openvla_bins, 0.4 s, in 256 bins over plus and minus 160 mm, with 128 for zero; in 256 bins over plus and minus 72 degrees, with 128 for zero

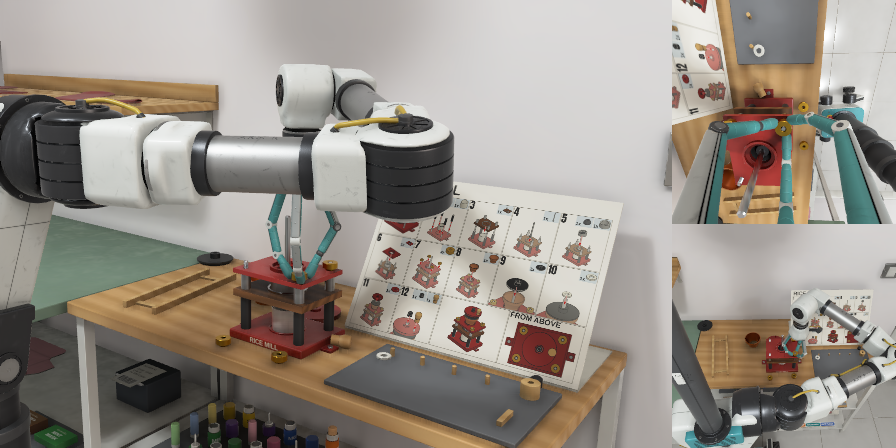R -60 80 1144, -4 96 27, -92 8 -40, 18, tips 0 -16 198, 16 2 198, -10 10 198. Base. Camera 471, 2 -97 -22

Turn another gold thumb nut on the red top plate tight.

128 128 128 128 144 132 34 128 128 128 126 131 128 127 126 128 128 128 128
